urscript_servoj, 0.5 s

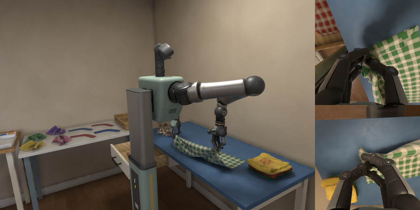R joints 110 61 -131 143 -69 -9 77, 302 -276 1004, -5 0 -100, 0 100 0, 0, tips 0 0 141, 23 -5 141, 0 15 149, -23 -6 142. L joints 92 42 -124 136 -65 -16 -21, 292 194 939, -9 0 -100, 94 -34 -9, 0, tips 0 4 141, 23 -4 144, 0 -14 147, -23 -2 143. Torso joints 860. Base. Camera -647 -1148 1559, 49 84 -21, 86 -51 -5
servoj([1.9278, 1.0638, -2.2788, 2.4951, -1.2067, -0.1513, 1.3362]) # right
rq_move(255) # right
set_thumb([0.000, 0.000, 0.141]) # right
set_index([0.023, -0.005, 0.141]) # right
set_middle([0.000, 0.015, 0.149]) # right
set_ring([-0.023, -0.006, 0.142]) # right
servoj([1.6072, 0.7300, -2.1647, 2.3674, -1.1347, -0.2873, -0.3679]) # left
rq_move(255) # left
set_thumb([0.000, 0.004, 0.141]) # left
set_index([0.023, -0.004, 0.144]) # left
set_middle([0.000, -0.014, 0.147]) # left
set_ring([-0.023, -0.002, 0.143]) # left
set_torso([0.860])
set_base([0.000, 0.000, 0.0000])

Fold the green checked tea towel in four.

servoj([1.9223, 1.0662, -2.2820, 2.4945, -1.2045, -0.1595, 1.3324]) # right
set_thumb([0.000, 0.015, 0.132]) # right
set_middle([0.000, -0.008, 0.140]) # right
servoj([1.5926, 0.7296, -2.1709, 2.3593, -1.1263, -0.3015, -0.3747]) # left
set_thumb([0.000, -0.009, 0.134]) # left
set_index([0.023, 0.002, 0.142]) # left
set_middle([0.000, 0.003, 0.141]) # left
set_ring([-0.023, 0.001, 0.141]) # left
